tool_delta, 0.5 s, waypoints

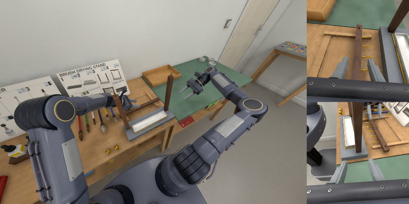R 207 508 507, -74 60 -30, -40 -5 92, 50. L -123 574 485, 67 63 40, 51 1 -86, 45. Base. Camera 1503, 0 75 66, 100 0 0

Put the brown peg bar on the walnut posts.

R500500500 L478500548499500499500 B500500500
